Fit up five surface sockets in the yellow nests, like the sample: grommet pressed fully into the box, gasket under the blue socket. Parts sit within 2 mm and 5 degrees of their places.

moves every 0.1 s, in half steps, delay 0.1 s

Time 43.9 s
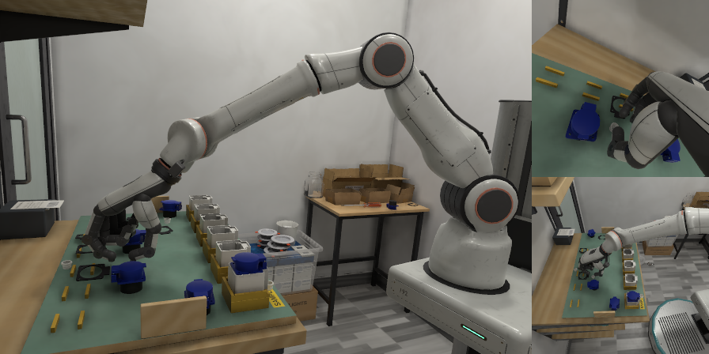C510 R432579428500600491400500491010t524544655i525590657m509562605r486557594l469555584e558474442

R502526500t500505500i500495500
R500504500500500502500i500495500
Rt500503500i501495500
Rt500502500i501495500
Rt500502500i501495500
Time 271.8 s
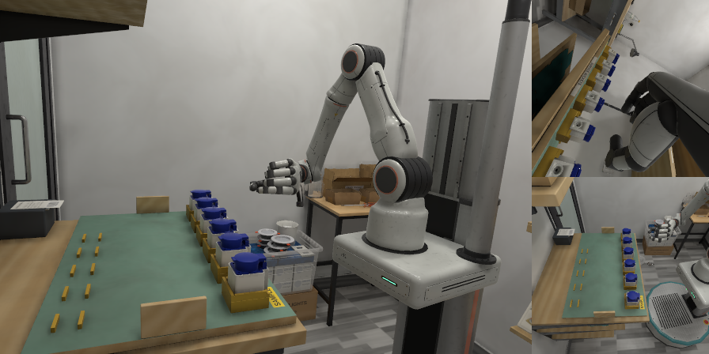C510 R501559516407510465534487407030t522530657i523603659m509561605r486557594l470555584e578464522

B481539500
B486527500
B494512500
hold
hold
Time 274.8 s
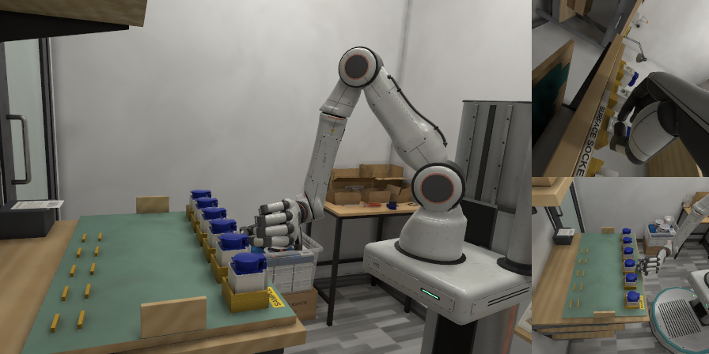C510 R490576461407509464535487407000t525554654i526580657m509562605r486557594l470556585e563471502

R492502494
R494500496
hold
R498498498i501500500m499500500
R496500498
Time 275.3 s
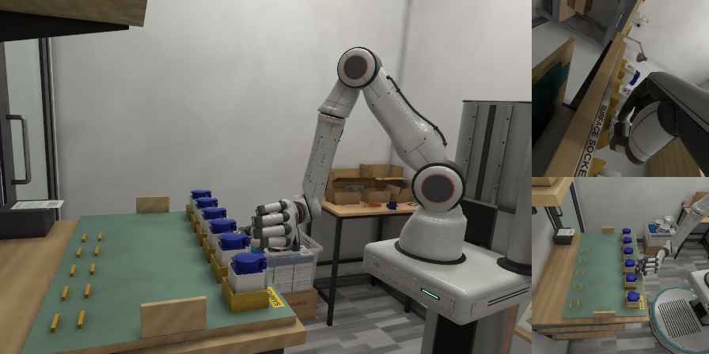C510 R488576460407509464535487407000t525554654i526580657m509562605r486557594l470556585e562471501

R496500498
R496500498
R496498498i499500500m501500500
R502498500
Rt500499501
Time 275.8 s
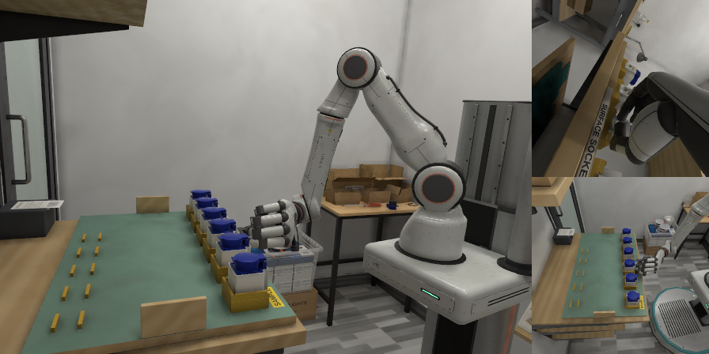C510 R488576460407509464535487407000t524554654i526579656m509562605r486557594l470556585e562471501

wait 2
R500500500
hold
R502500500
R512498504
R520496507t500496500i499503500
R520488509t500491500i499509500
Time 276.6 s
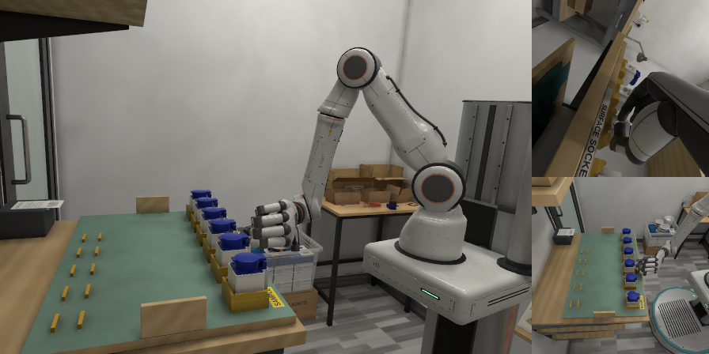C510 R489577460407509464535487407000t524554655i526580657m509562605r486557594l470556585e562471501

R516478516t499486501i498514500
R523460541t499484501i498516500
R532448567t499486502i498514502
R539444583t499491502
R539448585i499504502
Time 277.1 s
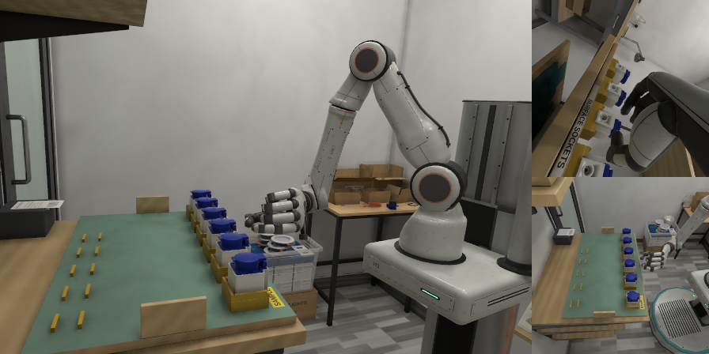C510 R496567472407510464535487407027t523533657i523601658m509562605r486557594l470556585e576464504

R530456575500500500500
R522466555
R511484526
R502494508
hold
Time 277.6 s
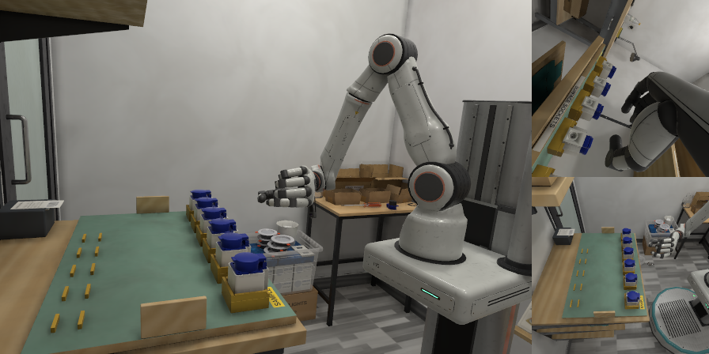C510 R503559486407510464535487407031t523530658i523603659m509562605r486557594l470556585e584461505

hold
hold
hold
hold
hold
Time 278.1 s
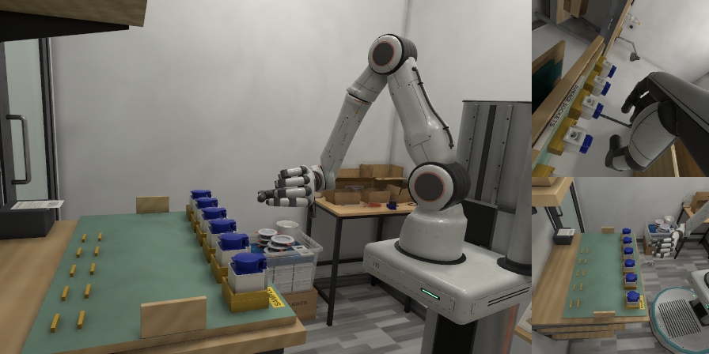C510 R502559486407510464535487407031t523530658i523603659m509562605r486557594l470556585e583461505

hold
hold
hold
hold
hold
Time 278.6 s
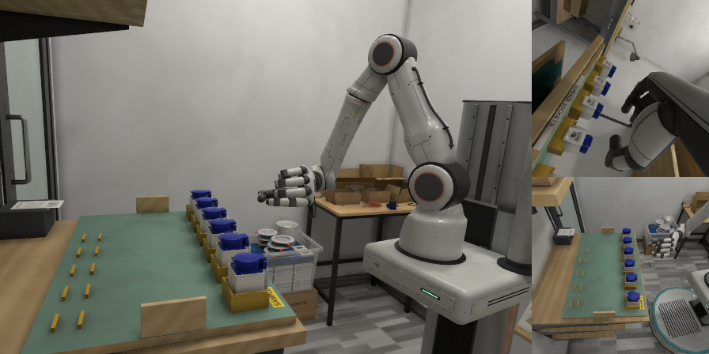C510 R502559486407510464535487407031t523530658i523603659m509562605r486557594l470556585e583461505

done
